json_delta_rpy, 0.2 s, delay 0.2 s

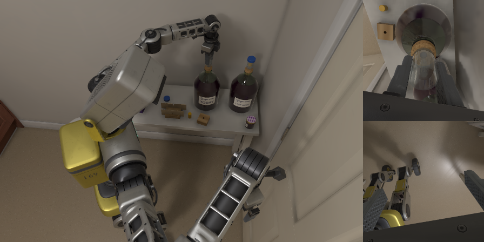R 313 -344 512, 0 0 -100, 0 -100 0, 110. L 588 386 333, 0 0 -100, 78 63 0, 32. Camera 94 -516 1221, 20 55 -81, 93 -37 -2

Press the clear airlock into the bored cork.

{"left": {"grip": 0.44}}
